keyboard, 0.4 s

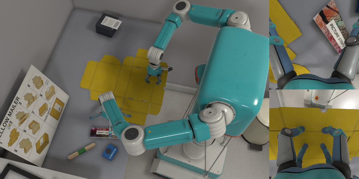R 134 1443 940, 3 100 -6, -82 -1 -57, 62, tips 0 -41 123, 35 0 122, 0 35 122, -35 0 122. L -104 1442 684, 2 100 1, 5 1 -100, 126, tips 0 105 99, 104 0 100, 0 -104 100, -103 0 101. Base. Camera 2283, 1 86 51, 100 -2 0

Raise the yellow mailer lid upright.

R> a19 f2 s20 i1 z3 thumb 0 2 0 L> a62 f7 s4 k1 e8 j2
